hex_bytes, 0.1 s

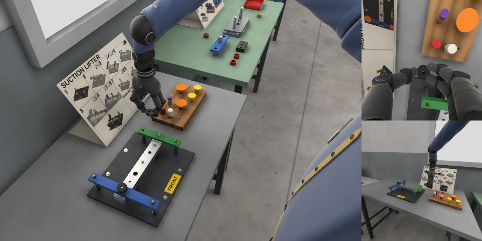R -131 764 827, -2 100 1, 94 2 -33, 20, tips 0 -21 175, 15 21 177, -15 22 177. Base. Camera 856, 0 71 71, 100 0 0

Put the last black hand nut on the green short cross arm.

7B78357CA7FB7F95D8F7D800800800800800800800800800800800800
